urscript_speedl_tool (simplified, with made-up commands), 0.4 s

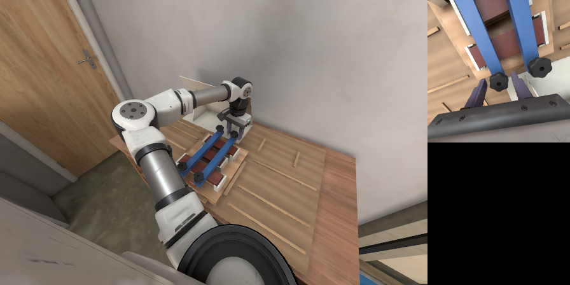R 98 459 498, 0 100 0, -74 0 68, 53. Base. Camera 590, 0 72 69, 100 0 0

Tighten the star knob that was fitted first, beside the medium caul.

speedl(in_tool([0.000, 0.000, 0.000, 0.00, 0.00, 0.00]), a=5)
rq_move(190)
set_base([0.000, 0.000, 0.000])
